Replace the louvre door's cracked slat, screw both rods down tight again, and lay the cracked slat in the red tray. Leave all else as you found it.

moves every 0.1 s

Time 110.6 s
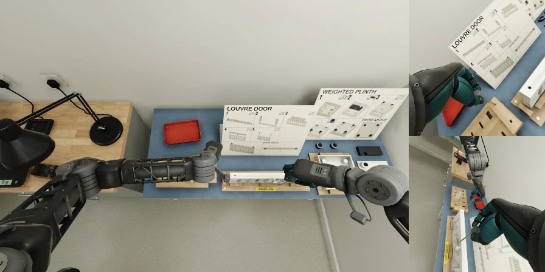C567 R570647272500600500413500550014t514531624i522560626m503559626r490543556e628589181 L509683302499600499466499406014t515469626i520439626m503440626r490457556e410627270 E516567

L500506500
L500505500
L500505499
L500505499
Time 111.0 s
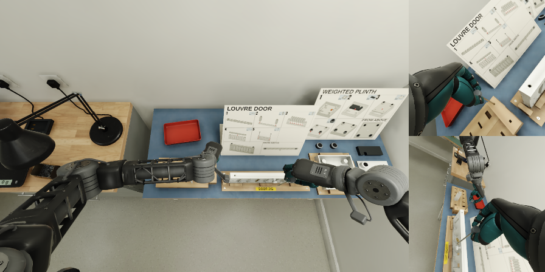C567 R570647272500600500413500550014t514531624i522560626m503560626r490543556e627589181 L509685302498600499466499406014t515469626i520439626m503440626r490457556e410628269 E516567

L500506500
L500506500
L500506500
L500505500
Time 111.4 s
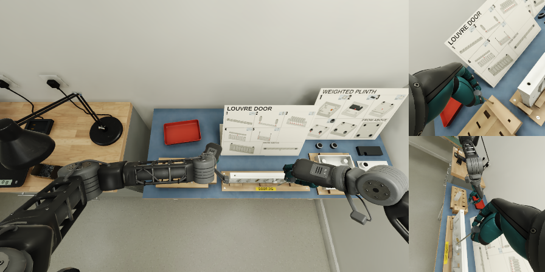C567 R570647272500600500413500550014t514531624i522560626m503559626r490543556e627589181 L509688302498600499466499406014t515469626i520439626m503440626r490457556e410628268 E516567

L500505501
L500505501
L500504500
hold
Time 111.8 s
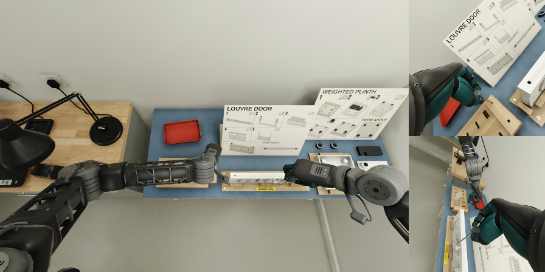C567 R570647272500600500413500550014t514531624i522560626m503559626r490543556e627589181 L509690302498600499466499406014t515469626i520439626m503440626r490457556e411629268 E516567

hold
hold
L500500500t499499499i501501499m501500499
L500500500500501500500t500501500i500501500m500501500
Lt500502500i499498500m500498500
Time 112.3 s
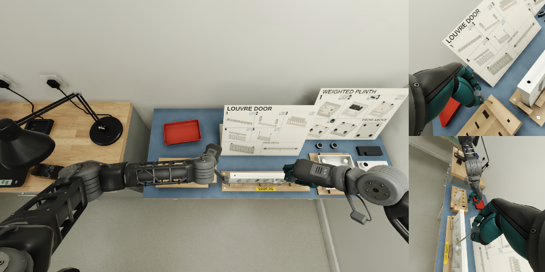C567 R570647272500600500413500550014t514531624i522560626m503559626r490543556e627589181 L509690302499600499465499406016t515470626i520438626m503439626r490457556e410629268 E516567

L500497500500499500500t500503500i499496500m499496500
L500488500t500509499i500490499m500489499r500501502
R499500500 L499478501t500511498i502488499m501487499r500501505e497493507
R492501500 L493471508503499499500t500507499i503492500m502491500r500501505
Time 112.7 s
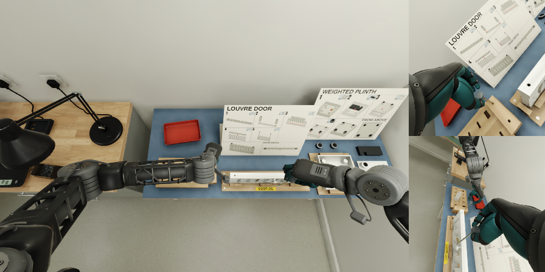C567 R570647272500600500413500550014t514531624i522560626m503559626r490543556e627589181 L509685302499600499466499406033t515478625i520430626m503430625r490458559e410628269 E516567

R484502500500501500500 L486472516507498498500i503497500m503497500r500501506
R476504499 L476482524512496497500t500499500r500501505
R471505499500502500500 L470492532515495496500
R464505499500502500500 L466498535517495496500e473490495
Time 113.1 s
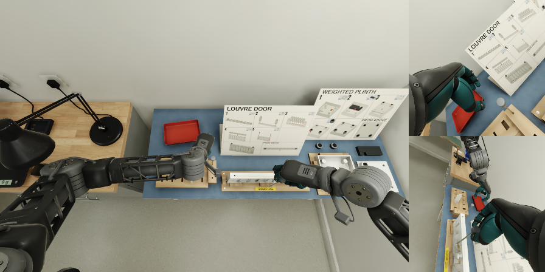C567 R561649271500600500414500551014t514531624i522560626m503559626r490543556e626595183 L500677313503599515472515405038t515480624i523427626m506427625r490460565e401624269 E516567

R460506498500502500500 L466499536517494496500i501500500r500500501e475490495
R458507498500502500500 L467498536517494496500
R457507498500503500500 L468498535517495495500
R457508499 L468499534517495495500
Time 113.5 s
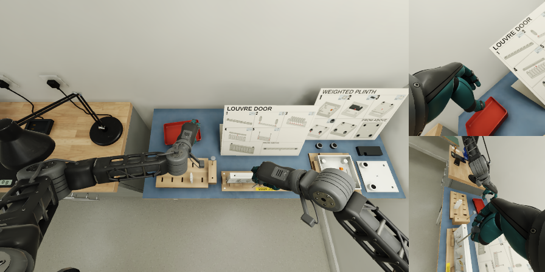C567 R543652270500600499416501554014t514531624i522560626m503559626r490543556e620607190 L486676329506592540481540410038t515480624i524427626m506427625r490460566e391620266 E516567

R457510501500502500500 L470499532515495496500
R459513505500502500500 L478500524512496497500e493497498
R461517509 L485500517508497498500
R465521513501501500500 L492500509504499499500
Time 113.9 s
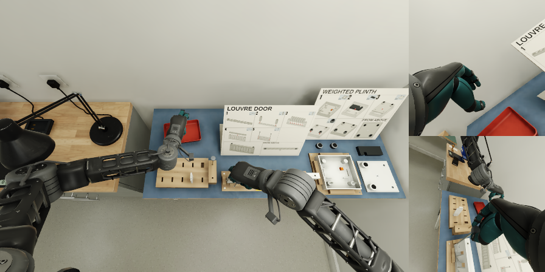C567 R525657272500600499417501556014t514531624i522560626m503559626r490543556e609620198 L476675341508583556488556418038t515480624i524427626m506427625r490460566e387619265 E516567

R469523516
R473523518 L500500500
R477522519500500501500
R481520516
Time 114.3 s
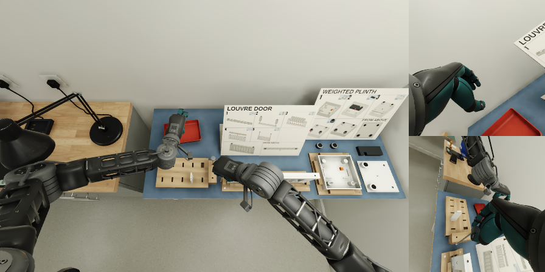C567 R513667280500600500418500557014t514531624i522560626m503559626r490543556e598629206 L475675342508582557489557419038t515480624i524427626m506427625r490460566e387619264 E516567

R485517513
R489512510
R492508507
R496504503
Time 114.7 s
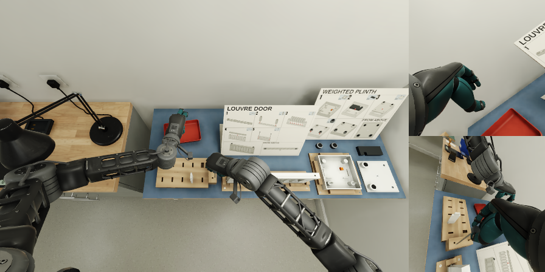C567 R508673284500600500418500557014t514531624i522560626m503559626r490543556e592632209 L475675342508582557489557419038t515480624i524427626m506427625r490460566e387619264 E516567

hold
R500500500
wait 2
R501501500
R501503499500500501500
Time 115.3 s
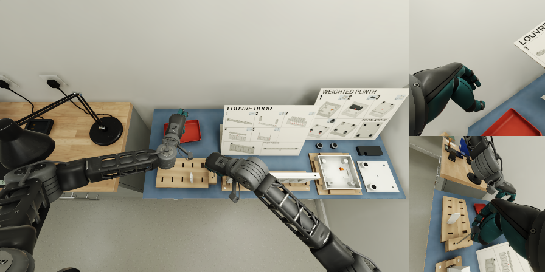C567 R508674285500600500418500557014t514531624i522560626m503559626r490543556e592632209 L475675342508582557489557419038t515480624i524427626m506427625r490460566e387619264 E516567

R501504499500500502500
R501504499501500502500
R501504499501500502500
R500503499501500502500
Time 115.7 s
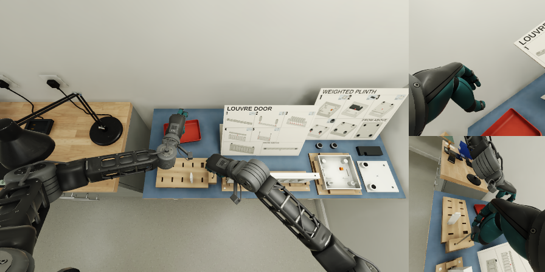C567 R508675284496600501418496557014t514531624i522560626m503559626r490543556e592632208 L475675342508582556489557419038t515480624i524427626m506427625r490460566e387619264 E516567

R500502499
R500501500500500501500
hold
R500500500
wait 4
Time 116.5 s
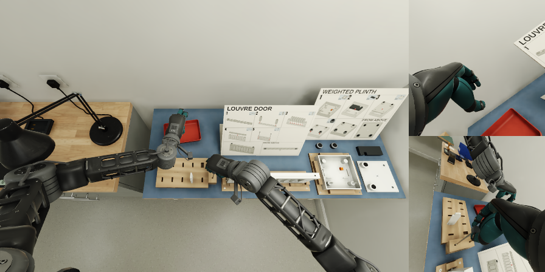C567 R508676284495600501418495557014t514531624i522560626m503559626r490543556e593632207 L475675342508582557489557419038t515480624i524427626m506427625r490460566e387619264 E516567

R499502500
R499504500
R500505500
R500505500
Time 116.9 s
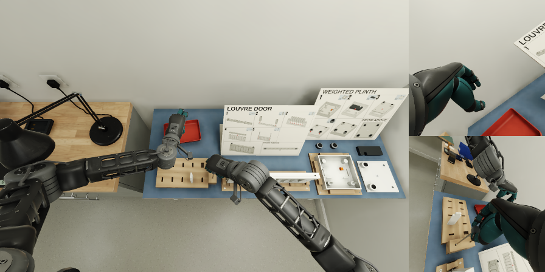C567 R507677284495600501418495557014t514531624i522560626m503559626r490543556e592632207 L475675342508582557489557419038t515480624i524427626m506427625r490460566e387619264 E516567

R500506500
R500506500
R500505500
R500505500
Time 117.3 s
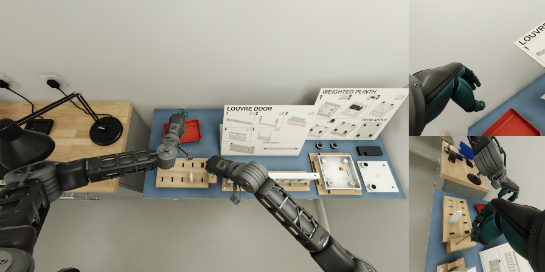C567 R508680284495600501418495557014t514531624i522560626m503559626r490543556e592632206 L475675342508582557489557419038t515480624i524427626m506427625r490460566e387619264 E516567

R500505500
R500505500
R500505500
R499506500
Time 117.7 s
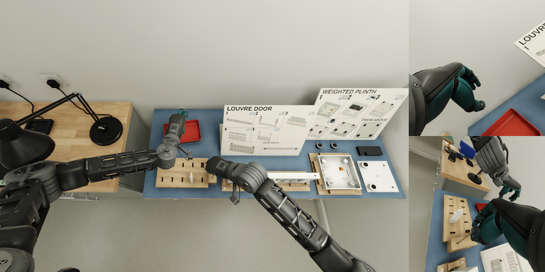C567 R508682284495600501418495557014t514531624i522560626m503559626r490543556e592633206 L475675342508582557489557419038t515480624i524427626m506427625r490460566e387619264 E516567

R499506500
R500506500
R501505500
R500505499
